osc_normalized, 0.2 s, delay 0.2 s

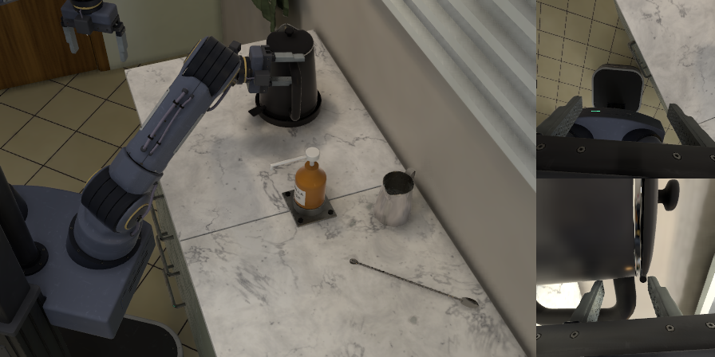R 552 -473 1095, 40 -91 -12, 10 -8 99, 56. L 375 -49 1202, 0 0 -100, 0 -100 0, 110. Camera -721 -723 2157, 64 16 -75, 25 -97 0

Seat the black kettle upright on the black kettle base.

[-0.017, 0.042, -0.003, 0.000, 0.000, 0.000, -0.01, 0.000, 0.000, 0.000, 0.000, 0.000, 0.000, -1.00]
